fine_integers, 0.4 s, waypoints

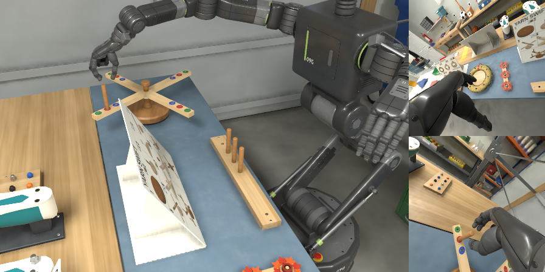R 713 -371 249, 4 -1 -100, 92 -38 4, 28, tips 15 25 125, 24 68 126, 7 69 125, -10 40 66, -21 40 59. L 363 464 384, 0 0 -100, -96 -29 0, 96, tips 15 12 123, 21 -106 124, 4 -106 125, -13 -107 122, -28 -104 102. Base. Camera 990 866 852, -39 -72 -58, -88 47 0
71290,-37055,24914,25887,17318,453,2839,1521,2501,12465,2375,6821,12572,660,6859,12542,-983,4004,6573,-2110,3951,5906,36271,46409,38390,25273,-18661,77,9600,1510,1199,12309,2107,-10570,12422,399,-10624,12529,-1252,-10686,12156,-2814,-10440,10220,0,0,0

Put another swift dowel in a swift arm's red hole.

61217,-26452,23765,26114,17139,342,2897,1539,2476,12461,2373,6823,12570,654,6938,12545,-989,3992,6568,-2159,3951,5838,36268,46417,38378,25282,-18667,79,9600,1509,1199,12309,2107,-10570,12422,399,-10624,12529,-1252,-10686,12156,-2814,-10441,10220,-5,0,1
